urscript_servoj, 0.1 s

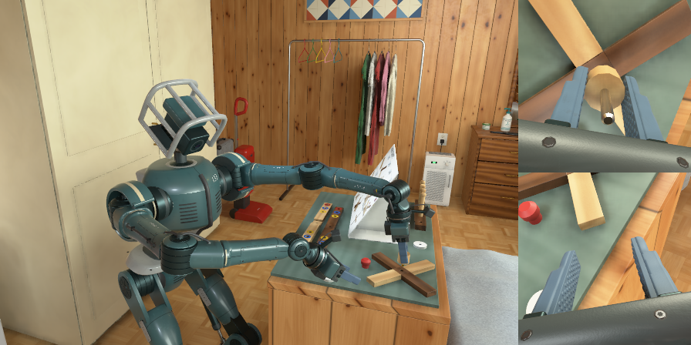R joints 90 12 -96 75 -95 29 7, 604 123 913, 43 70 -57, 85 -52 0, 50. L joints 99 19 -103 27 -82 82 27, 687 307 921, 19 7 -98, 34 -94 0, 32. Torso joints 290. Base. Camera 1059 -789 1544, -62 72 -31, 76 65 -1
servoj([1.5659, 0.2171, -1.6742, 1.3015, -1.6582, 0.5083, 0.1286]) # right
rq_move(139) # right
servoj([1.7243, 0.3281, -1.8058, 0.4666, -1.4366, 1.4335, 0.4776]) # left
rq_move(180) # left
set_torso([0.290])
set_base([0.000, 0.000, 0.0000])

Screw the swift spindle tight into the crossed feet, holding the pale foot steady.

servoj([1.4905, 0.0522, -1.5878, 1.0336, -1.4651, 0.5566, -0.2101]) # right
servoj([1.7160, 0.3360, -1.8388, 0.4883, -1.4113, 1.4053, 0.4904]) # left
rq_move(251) # left
set_torso([0.296])
